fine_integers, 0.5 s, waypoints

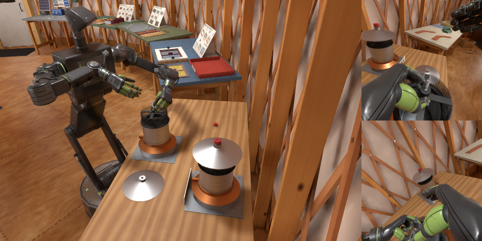R 410 49 430, 34 81 -48, 91 -41 -6, 96, tips 15 -12 123, 21 106 124, 4 106 125, -13 107 122, -28 104 102. L 435 132 270, -30 -62 -73, -89 45 -2, 20, tips 16 -29 125, 24 -64 126, 6 -63 125, -10 -43 56, -22 -42 51. Base. Camera 1385 -637 943, -59 61 -53, 73 68 -4
40996,4916,42973,-19443,-12083,-11003,9600,1494,-1202,12307,2112,10564,12424,394,10633,12533,-1255,10668,12163,-2815,10436,10223,43479,13230,27048,12728,-20985,5300,1957,1597,-2871,12459,2375,-6352,12608,558,-6305,12527,-1022,-4279,5616,-2192,-4168,5088,0,0,0

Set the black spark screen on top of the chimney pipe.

40972,4916,42981,-19436,-12084,-11015,9600,1492,-1200,12307,2113,10562,12425,393,10631,12533,-1256,10666,12164,-2816,10434,10224,43370,13232,26735,12624,-21090,5331,3255,1614,-2101,12462,2307,-7225,12564,562,-7145,12532,-1029,-4242,5713,-2172,-4068,5283,10,-10,1
